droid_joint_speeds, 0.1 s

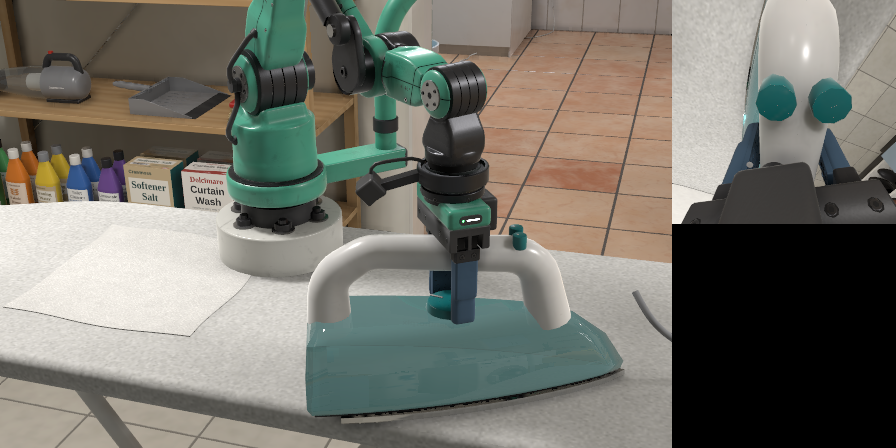R joints -5 21 128 0 90 -75, 329 27 968, 0 0 -100, 98 -18 0, 41. Camera 949 -359 1360, -83 38 -41, 43 90 -4

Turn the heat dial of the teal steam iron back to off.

[0.00, 0.00, 0.00, 0.00, 0.00, -0.03, 0.26]
